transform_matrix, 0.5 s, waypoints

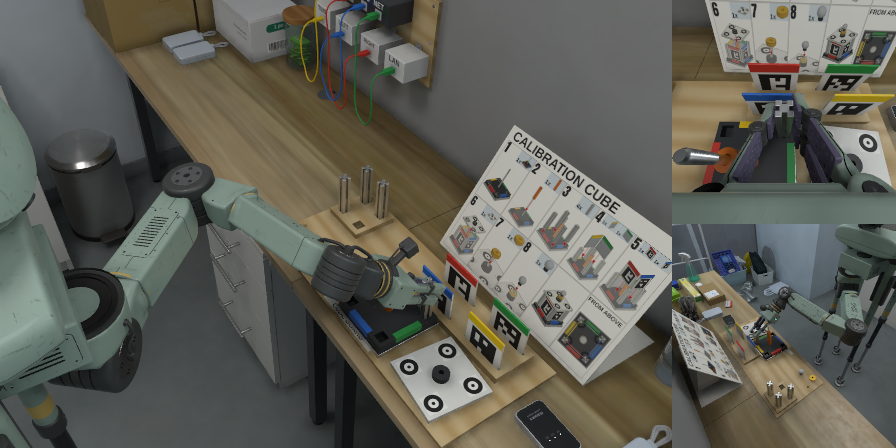R 785 -76 114, 79 2 -62, 4 -100 1, 19. Base. Camera 250 -649 985, 37 63 -68, 86 -50 1
matrix: 0.615 0.038 0.788 0.785 0.032 -0.999 0.023 -0.076 0.788 0.011 -0.615 0.114; gripper: 0.019
base: 0.000 0.000 0.000

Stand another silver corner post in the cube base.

matrix: 0.617 0.038 0.786 0.785 0.033 -0.999 0.023 -0.076 0.786 0.011 -0.618 0.114; gripper: 0.034
